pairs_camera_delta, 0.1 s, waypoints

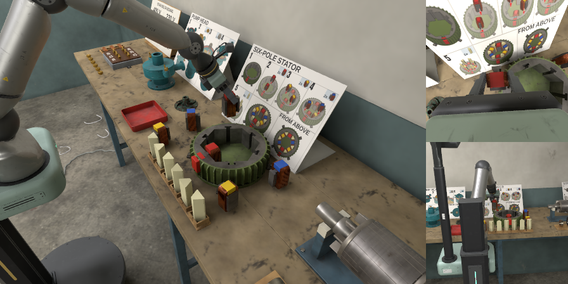R 61 -154 968, 56 54 63, 29 59 -76, 48. Camera 656, -3 -79 -62

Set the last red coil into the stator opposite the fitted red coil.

position x=+32 y=+38 z=-53 rotation rx=+0.0 ry=-7.3 rz=-6.6 grip=-10
